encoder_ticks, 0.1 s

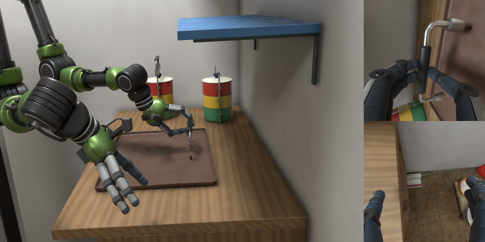R joints 61 -2 109 44 -107 39, 390 -537 119, 53 -30 -79, -22 -95 21, 126, tips 0 -75 146, 12 74 147, -12 74 147. L joints -42 10 86 -12 -77 34, 575 -104 90, 87 -14 -47, -46 7 -88, 10, tips 0 12 144, 12 -15 146, -12 -15 147. Torso joints 683. Base. Camera 393 -1177 467, 14 94 -31, 98 -17 -5
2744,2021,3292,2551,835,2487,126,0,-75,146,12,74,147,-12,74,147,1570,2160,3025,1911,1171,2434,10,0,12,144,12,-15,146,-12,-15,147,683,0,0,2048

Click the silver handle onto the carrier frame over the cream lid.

2744,2021,3292,2551,835,2487,126,0,-75,146,12,74,147,-12,74,147,1584,2157,3050,1916,1153,2415,0,0,-23,119,12,16,130,-12,17,129,683,0,0,2048
